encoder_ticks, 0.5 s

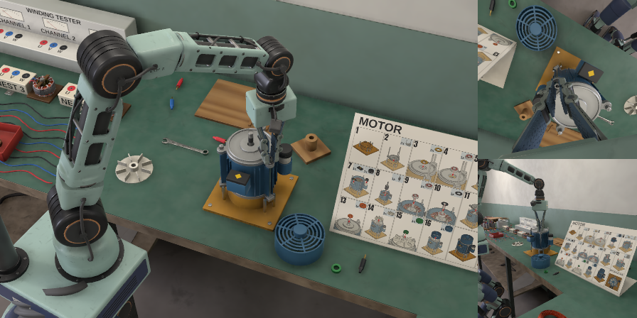R joints 39 15 9 102 -2 64 101, 417 -234 208, 0 0 -100, -77 64 0, 9. Torso joints 295. Camera -557 -752 1358, 58 36 -73, 51 -86 -2
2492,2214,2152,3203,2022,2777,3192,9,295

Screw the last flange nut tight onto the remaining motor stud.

2488,2213,2149,3205,2022,2775,3442,24,295
